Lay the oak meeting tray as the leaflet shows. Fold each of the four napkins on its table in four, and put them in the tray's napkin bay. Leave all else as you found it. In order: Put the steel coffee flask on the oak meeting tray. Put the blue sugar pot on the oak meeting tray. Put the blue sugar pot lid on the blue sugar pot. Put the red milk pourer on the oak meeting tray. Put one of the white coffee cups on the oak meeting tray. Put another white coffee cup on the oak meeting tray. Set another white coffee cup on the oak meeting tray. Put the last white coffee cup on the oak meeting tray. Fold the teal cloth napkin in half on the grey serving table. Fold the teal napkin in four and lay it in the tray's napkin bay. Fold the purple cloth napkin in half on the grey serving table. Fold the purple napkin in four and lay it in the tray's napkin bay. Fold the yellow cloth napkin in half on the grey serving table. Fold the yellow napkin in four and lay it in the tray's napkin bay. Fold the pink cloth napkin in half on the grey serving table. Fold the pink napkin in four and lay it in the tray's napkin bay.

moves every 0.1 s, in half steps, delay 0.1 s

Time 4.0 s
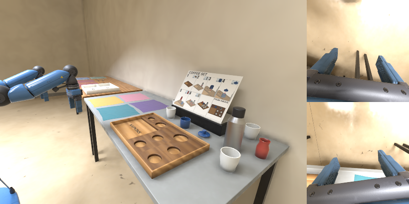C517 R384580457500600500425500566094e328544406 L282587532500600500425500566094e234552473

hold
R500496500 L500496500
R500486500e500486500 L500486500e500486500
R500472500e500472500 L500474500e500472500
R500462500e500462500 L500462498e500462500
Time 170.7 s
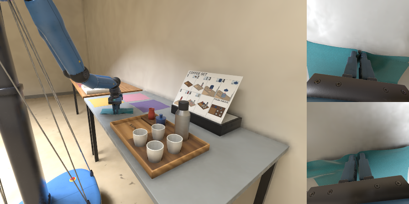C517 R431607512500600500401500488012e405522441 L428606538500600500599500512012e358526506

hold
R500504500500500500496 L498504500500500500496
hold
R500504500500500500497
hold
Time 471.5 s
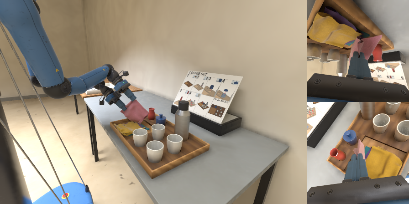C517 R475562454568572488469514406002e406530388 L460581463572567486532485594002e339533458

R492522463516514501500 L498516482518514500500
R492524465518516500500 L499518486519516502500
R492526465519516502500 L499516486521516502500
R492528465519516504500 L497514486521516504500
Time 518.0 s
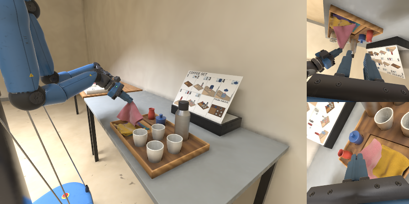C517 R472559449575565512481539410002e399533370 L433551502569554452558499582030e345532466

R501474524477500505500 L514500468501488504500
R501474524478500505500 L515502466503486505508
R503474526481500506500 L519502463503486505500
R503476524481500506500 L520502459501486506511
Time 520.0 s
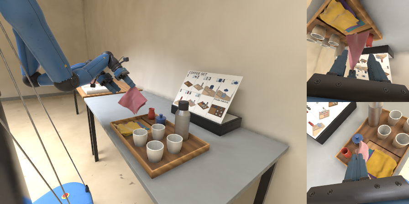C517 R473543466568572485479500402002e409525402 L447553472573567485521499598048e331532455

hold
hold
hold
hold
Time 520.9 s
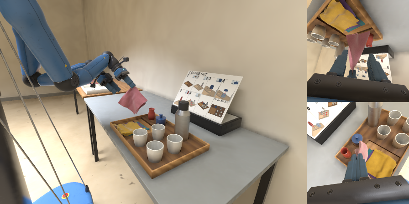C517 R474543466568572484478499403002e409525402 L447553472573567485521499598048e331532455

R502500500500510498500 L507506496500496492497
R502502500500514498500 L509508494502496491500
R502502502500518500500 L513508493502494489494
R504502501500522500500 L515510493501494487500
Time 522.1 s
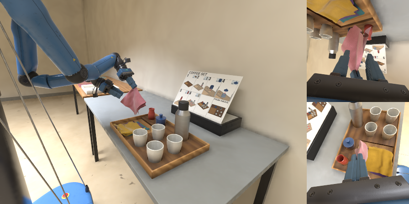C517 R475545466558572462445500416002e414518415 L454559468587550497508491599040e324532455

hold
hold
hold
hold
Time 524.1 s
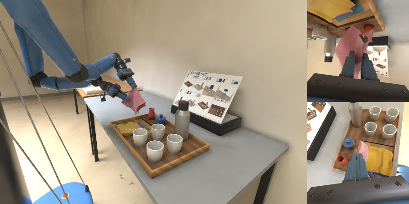C517 R475545466558572462445500416002e414518415 L466566470587550497508492599016e337533458

hold
L502500500
hold
hold
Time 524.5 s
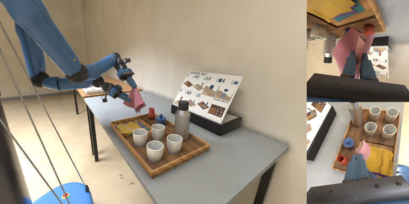C517 R475545466558572462445500416002e414518415 L468566470587550497508491599016e338533458

hold
hold
hold
hold
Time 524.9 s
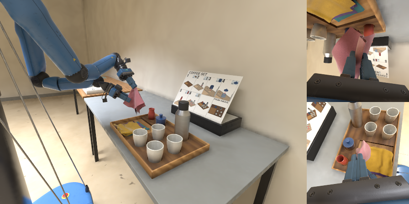C517 R475545466558572462445500416002e414518415 L468566470587550497508492599016e338533458

hold
hold
hold
L500500500500500500492
L500500500500500500492
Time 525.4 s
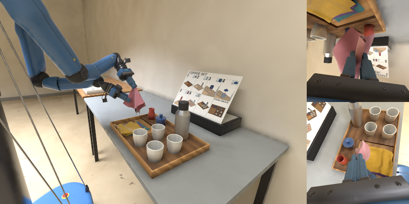C517 R475545466558572462445500416002e414518415 L468566470587550497508492599016e338533458

L500500500500500500492
L500498500500500500493
L500500500500500500495
L500500500500500500495
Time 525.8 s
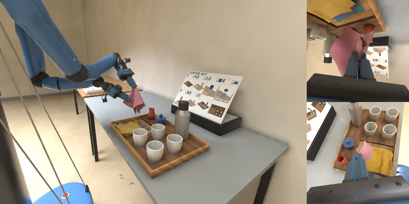C517 R475545466558572462445500416002e414518415 L468566470587550497508492599009e338533458

L498500500500500500495
hold
hold
hold
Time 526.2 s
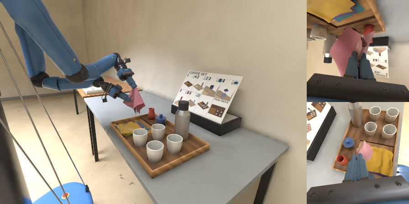C517 R475545466558572462445500416002e414518415 L467566470587550497508492599006e338533458

hold
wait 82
R500500498 L500498498500502502500
R501500496502498502500 L499496496500506502500
R503500493505496503500 L499494496500512502500
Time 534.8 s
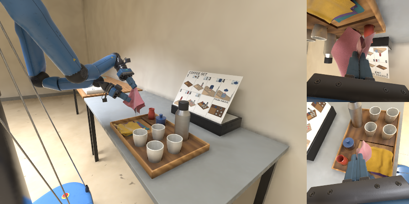C517 R475545466558572463446500416002e414518414 L467566469586551495511492599006e338533458

R504502489505496505500 L497494497498516502500
R505502487505496505500 L497492497499520504500
R507502486505494505500 L497490495499524506500
R507502484505494505500 L496488493497526507500
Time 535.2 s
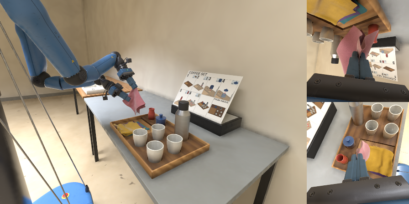C517 R477545463557576468449502414002e414520410 L467564469583553482526493596006e341533459

R507502484506494507500 L494490493497526505500
R506502489506494507500 L495492495499522504500
R504502491505496505500 L497492495499518504500
R503500493505498503500 L497494497498512502500
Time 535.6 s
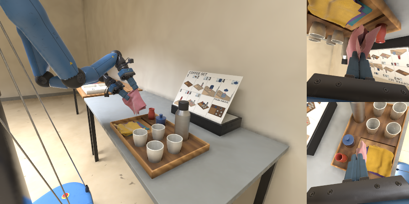C517 R478546461554580474453503412002e415522406 L466562467576556468542495591006e345533460

R503500493502498502500 L498496498500508502500
R505502493503500503500 L500498498503506503500
R506504491505504505500 L503500497504506507500
R508506488506508509500 L507502496506506509500
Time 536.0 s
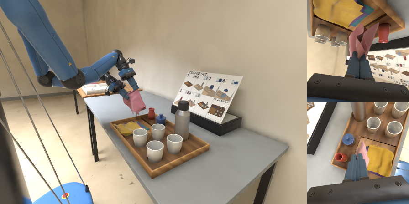C517 R479546459553582476453505412002e415523405 L466562467574558464546495589006e347532461

R512508487508510510500 L509502496508508510500
R514508487511510512500 L509500494511510512500
R515510483513512512500 L511498494511510512500
R516512480513512514500 L513500493513512514500
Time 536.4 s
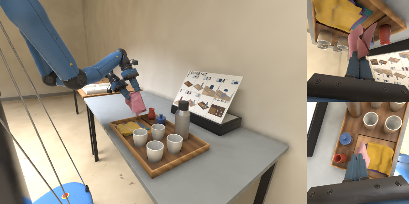C517 R481548456544587479446507416002e418523404 L468562466566566464553494585006e352532462

R516512480515514513500 L515500495516512515500
R516512480515516513500 L517498494516512515500
R518512480517516513500 L519498494517514515500
R520512479517514513500 L521498491517514515500
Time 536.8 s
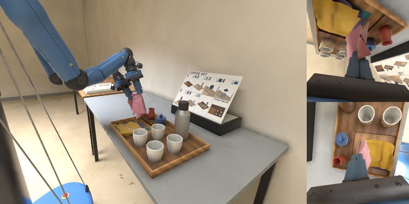C517 R486551451532594486435511425002e422523400 L472562464553578467562490577006e364529464

R518512478519514512500 L521498491517514513500
R518512478519516512500 L521498491519514510500
R516512480517516511500 L521496491519514510500
R515512483516514509500 L521496491517514511500
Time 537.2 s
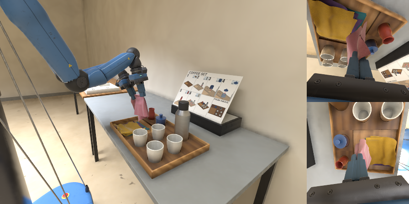C517 R489554447523597495427514433002e424524396 L476562463544585472570486570006e372527465

R515510483516514509500 L519496494516512509500
R513508485516512507500 L517498492516510507500
R512506487513510505500 L515498493513508505500
R508506488509508504500 L513496495509508504500
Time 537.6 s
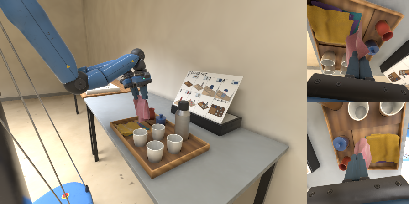C517 R492556444517598505420517442002e425525392 L480562461536591480577483561006e380523464

R506506491507506505500 L509498496507506505500
R503502495504504501500 L505498497
R502500500502502500500
hold
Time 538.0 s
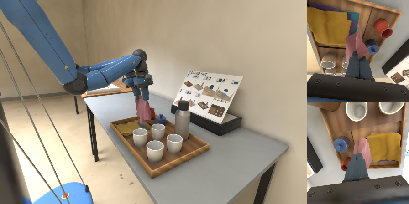C517 R494557442515598509417518447002e426525390 L482561460533593482580483558006e384521463

hold
hold
hold
hold
hold
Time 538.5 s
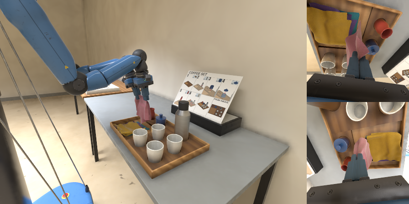C517 R494557442515598509417518447002e426525390 L482561460533593482580483558006e384521463

hold
R493496504496496499500 L492498502497498497500
R488490509491492496500 L484498503491494496500
R486486511487490495500 L480500504487490495500
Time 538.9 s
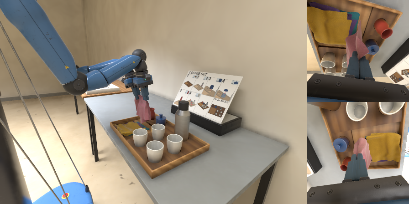C517 R493556443516598506419517444002e425525391 L481561461535592480578483560006e382522463

R484486514484488493500 L479498507486488493500
R483486514484486493500 L477498507484488491500
R481484516484486491500 L477498505484488491500
R481484518483486489500 L477500505484486491500
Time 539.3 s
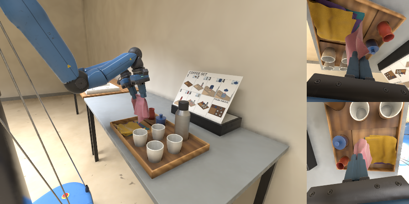C517 R489553446522598496426514434002e424524395 L476561462543586474571486569006e373526464

R481484518483484489500 L477500505481486490500
R480486521481484490500 L477500507481484488500
R480486523481482488500 L477500509483484485500
R481486525483482485500 L480500510483484485500
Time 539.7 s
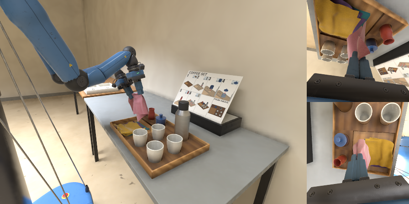C517 R485550451531594486437510423002e422523399 L471561463554578468561490579006e363530464

R481486525483482485500 L481500508483484485500
R483486524483482485500 L484502510484484483500
R485488524484484485500 L486502509484486483500
R485490524484484485500 L488502511484486483500
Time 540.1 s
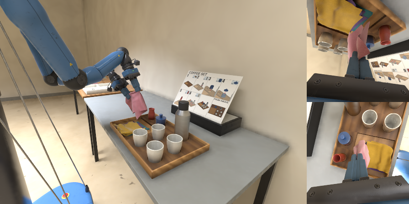C517 R481547456544587479448506415002e418523403 L467561466566566465550494586006e352532462

R485490526486484484500 L490502510486486484500
R485492524486486484500 L490502510488486484500
R486492521488486484500 L490502510488488484500
R486494521491486486500 L492500510491488486500
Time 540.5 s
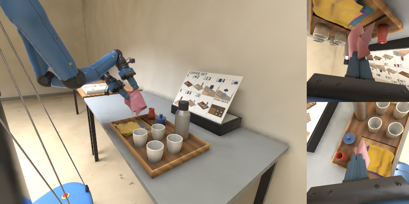C517 R478545461555580476458502409002e415523405 L465562468576556467542497591006e346533461

R488496521491488488500 L496502509493488487500
R491496516492490490500 L496502509493490487500
R493496514494492491500 L497502507494494489500
R496498509497494495500 L499502504497496495500
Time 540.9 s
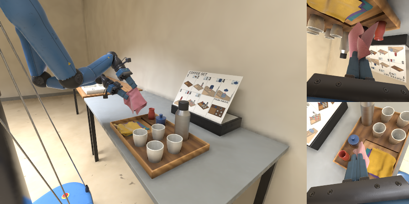C517 R476544465564573477466500406002e412523407 L464562470584546470534499594006e341533459

R498498502500498498500
hold
hold
hold
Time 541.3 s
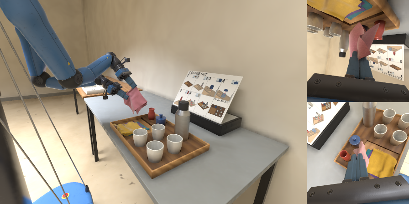C517 R475544466566572477467500406002e411523407 L464562470585544471533499594006e340533458

hold
hold
hold
hold
L500498500500500500524
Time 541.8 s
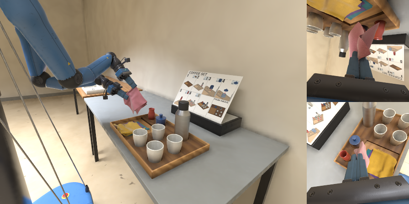C517 R475544466566572477467500406002e411523407 L464562470585544471533499594006e340533458

hold
hold
hold
hold
hold
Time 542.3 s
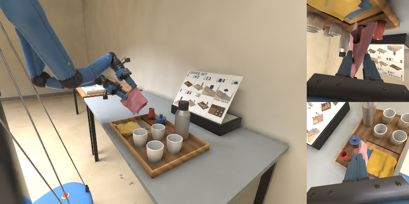C517 R475544466566572477467500406002e411523407 L464562470585544471533499594030e340533458

L498500498500500502500
L496502499503500505500
L494502501504500511500
L493502504506500517500
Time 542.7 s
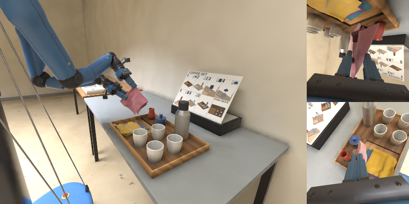C517 R475544466566572477467500406002e411523407 L463563470583547471533499594030e340533458

L491502504506500519500
L489504504507500521500
L491504504507500521500
L492502502506500517500
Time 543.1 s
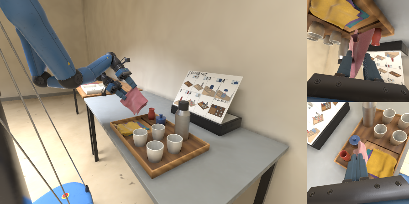C517 R475544466566572477467500406002e411523407 L461563471575561474533499594030e342533459

L494502501505500513500
L496502501504500507500
hold
hold
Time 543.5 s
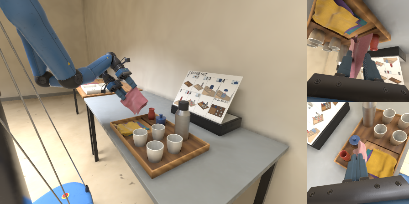C517 R475544466566572477467500406002e411523407 L460564472570567476533499594030e344533460

hold
L500500500500500500484
hold
hold
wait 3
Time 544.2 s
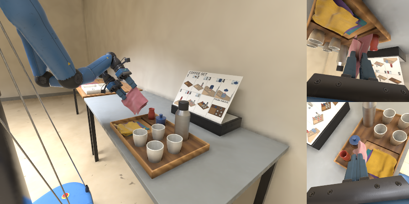C517 R475544466566572477467500406002e411523407 L460564472570567476533499594014e344533460

L500498500500500500486
hold
hold
hold
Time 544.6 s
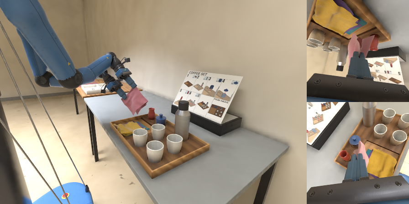C517 R475544466566572477467500406002e411523407 L460564472570567476533499594002e344533460

hold
hold
hold
hold
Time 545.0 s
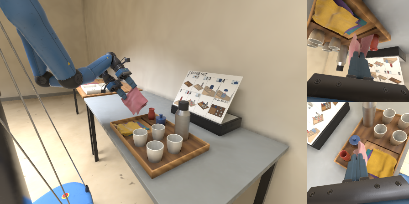C517 R475544466566572477467500406002e411523407 L460564472570567476533499594002e344533460

hold
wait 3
R503502505500496500500 L500502502500498500500
R506504511500494500500 L503502505500494500500
R509506514500492500500 L508504510500490500500
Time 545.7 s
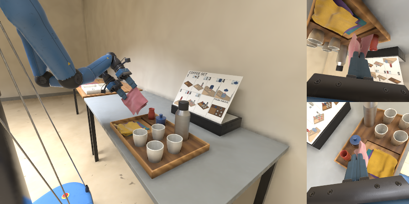C517 R476545467566572479469500405002e411523407 L460564472570567477531499595002e344533460

R510508518500490500500 L511508512500490500500
R512514520500490500500 L511512514500490500500
R512516520500490500500 L509516514500492500500
R510522516 L509522514500494500500
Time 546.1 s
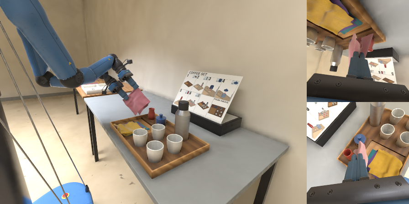C517 R478547471567572483475500403002e412522408 L462566475572567482525499597002e345533460

R507526515 L509524514
R506528511 L506528511
R504530507 L504532507
R502530502 L503530503
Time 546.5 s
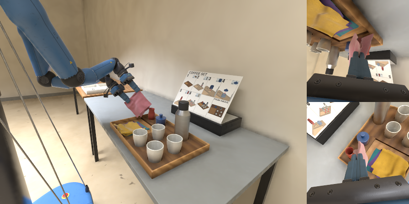C517 R480553474568572484477500403002e413521409 L464572478572567483523499597002e346532461

R500524498 L500524500
R499518496 L499518496
R497514495 L497514495
R497506488502500500500 L498506490
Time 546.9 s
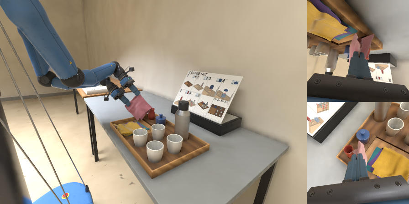C517 R480558473568572484477500403002e413522408 L464578477572567483523499597002e347532461

R496500482 L497502484502500500500
R495500478504500499500 L496500480504500499500
R495502475 L495502477506500499500
R496504472504502501500 L495502477504502499500
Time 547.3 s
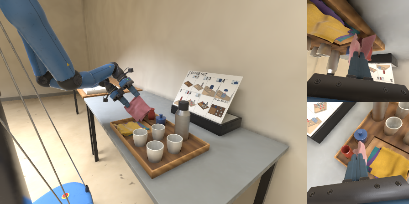C517 R479559470568572486477502403002e411524404 L464578474572567485523497597002e345533460

R498506472504502501500 L497504476504502501500
R500508471504502501500 L499506476504502501500
R502510471502502502500 L501508475504502501500
R504514471503504503500 L503512475503504503500
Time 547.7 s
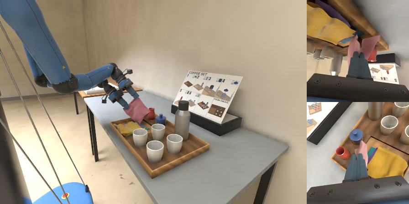C517 R479561462567573487475505403002e410527397 L463580468572568486525493597002e343533459

R506518472503504503500 L503516477503504505500
R508520472503506505500 L504518479503506505500
R507520474503506505500 L506516478503506505500
R505520474504506507500 L504514481504508507500
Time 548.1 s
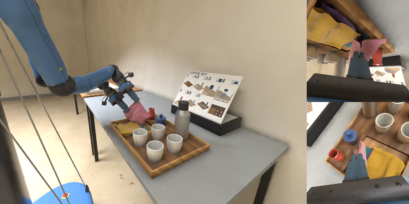C517 R481564457564576486471507404002e409528394 L464583464569571485529492596002e345533459

R505518474506508507500 L503512483506508507500
R505514476508510507500 L501510485508508507500
R504514479508510507500 L501508487508508509500
R504514481506508509500 L502506489508510509500
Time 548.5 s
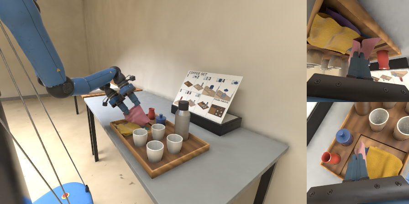C517 R482569451558580486464510407002e409529390 L465586460563576485536489593002e349532459

R502512481506508509500 L502504491506510509500
R503510485506508507500 L501504494506508507500
R503508487505506505500 L501502496505506505500
L500502498505504503500
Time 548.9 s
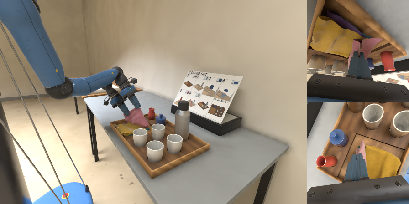C517 R482571448553583486459511410002e410530388 L465587458558580484541487590002e351532460

R500500498502502500500 L500500498
L500500500500500500500
R498500500500500500500 L500498500
R500500498
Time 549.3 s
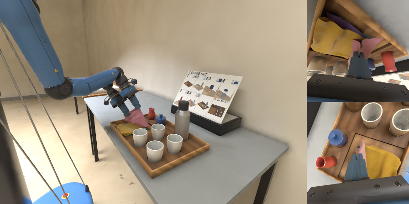C517 R482571447553584487458512410002e410530387 L465587458557581485543487590002e352532459

R501504494503502503500 L500502498504504501500
R501510487507506505500 L502504498509506504500
R501512485511510506500 L503504495511508506500
R501512484513510505500 L503504495513508505500
